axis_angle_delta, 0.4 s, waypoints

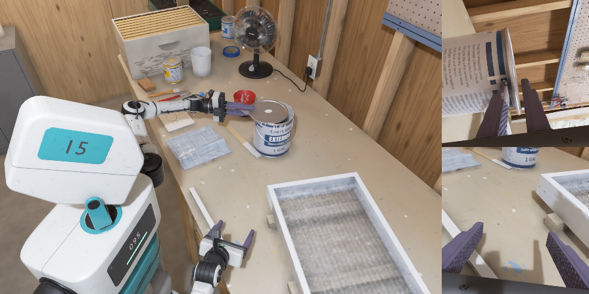R 335 256 83, 0 88 -47, 100 0 0, 100. L 232 766 194, 99 15 0, 0 -1 100, 20. Camera 535 -341 1057, -27 68 -68, 94 35 -3

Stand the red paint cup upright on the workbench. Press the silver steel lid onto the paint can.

right position: 0.0 0.0 0.0
left position: -1.2 0.2 0.0; rotation: 0.80 -0.59 0.08 0.3
